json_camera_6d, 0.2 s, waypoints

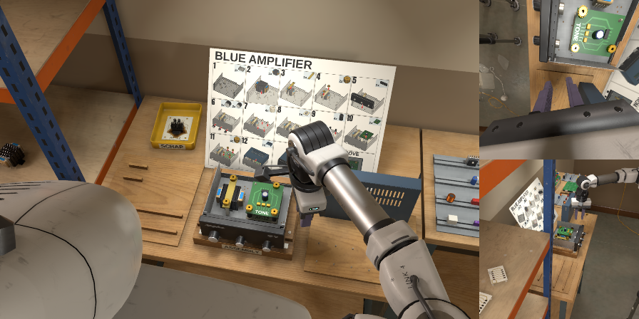R 131 112 988, 4 62 78, -14 -77 62, 27. Base. Camera 961, -4 -63 -77
{"arm": {"position": [0.131, 0.112, 0.988], "rotation": [-0.989, 0.139, -0.057, -0.144, -0.768, 0.624], "gripper": 0.027}, "base": [0.000, 0.000, 0.000]}

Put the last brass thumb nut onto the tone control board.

{"arm": {"position": [0.165, 0.126, 0.984], "rotation": [-0.825, 0.464, -0.322, -0.563, -0.629, 0.537], "gripper": 0.027}, "base": [0.000, 0.000, 0.000]}
